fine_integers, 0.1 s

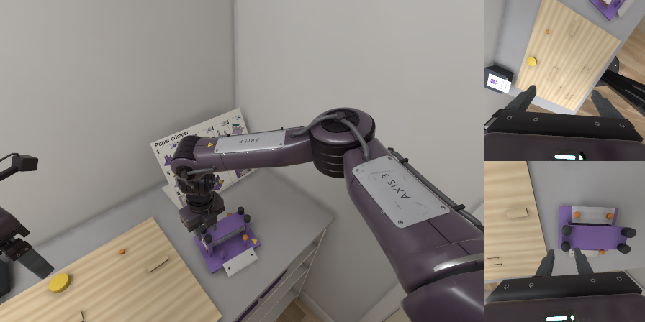R 527 -51 154, 0 0 -100, 35 -94 0, 39. L 452 271 351, 0 0 -100, -71 -70 0, 110. Base. Camera 138 -27 735, 73 -25 -64, -32 -95 0
52746,-5072,15389,30913,5585,29,3900,45221,27136,35096,28924,-12168,-51,11000,0,0,0

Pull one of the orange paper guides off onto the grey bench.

52828,-5071,15340,30894,5580,13,3900,45321,27137,35054,28905,-12159,-30,11000,58,-751,-713
